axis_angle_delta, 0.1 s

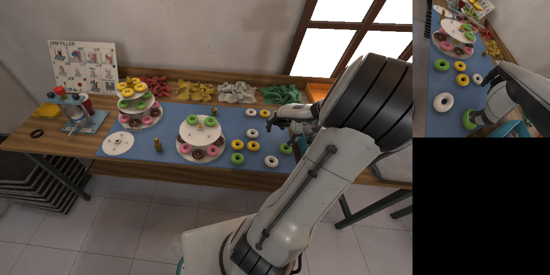R 463 -305 105, 1 1 -100, 87 50 1, 56, tips 21 13 176, 22 120 179, 9 61 105, -14 57 93, -30 55 84. Base. Camera 16 137 726, 63 -15 -76, -23 -97 0

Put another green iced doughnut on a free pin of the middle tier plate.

position: -1.7 -3.4 -2.1; rotation: -0.74 0.67 -0.05 0.7; gripper: 5.7; index: 0.0 0.0 0.0; middle: 0.0 0.0 0.0; ring: 0.0 0.0 -0.1; little: 0.0 0.0 0.0
base: 0.0 0.0 0.0
